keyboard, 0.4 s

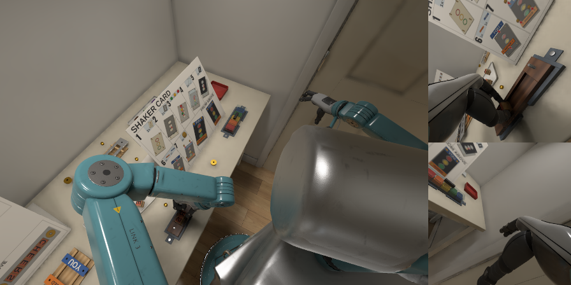R 432 597 560, 5 92 38, -46 -32 83, 96, tips 15 -12 123, 21 106 124, 4 106 125. L -76 690 159, -16 93 -34, 90 -1 -44, 9, tips 15 -30 124, 15 -62 125, 7 -45 62. Base. Camera 1528, 4 84 54, 100 -4 0

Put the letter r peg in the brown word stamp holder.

L> a2 r30 w2 e2 z9 thumb 0 7 0 index 0 -7 0 middle 0 0 2
